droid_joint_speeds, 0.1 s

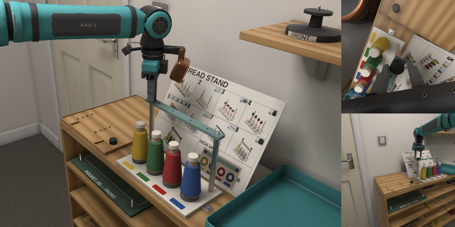R joints 30 1 93 0 86 36, 585 -308 217, 0 0 -100, 91 41 0, 36. Camera -221 -841 648, 77 44 -46, 52 -86 4

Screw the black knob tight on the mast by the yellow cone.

[0.00, 0.01, -0.01, 0.00, 0.01, -1.95, 0.67]
